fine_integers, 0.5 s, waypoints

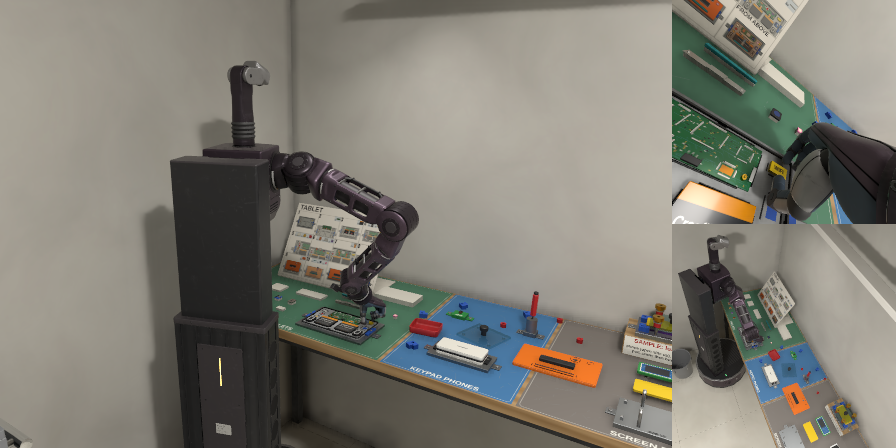R 166 -354 8, 4 -2 -100, 85 -53 4, 8, tips 14 24 91, 15 53 92, 6 37 62, -8 34 56, -18 33 50. Base. Camera -1352 -612 754, 94 23 -27, 24 -97 1
16646,-35427,812,27158,15053,329,829,1444,2393,9141,1475,5258,9169,569,3706,6242,-840,3372,5550,-1815,3285,4982,0,0,0

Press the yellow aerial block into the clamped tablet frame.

16597,-35374,1140,28356,15739,-1032,7,1446,3086,9045,1546,4281,9180,567,3712,6259,-840,3373,5563,-1763,3284,4953,2,9,1
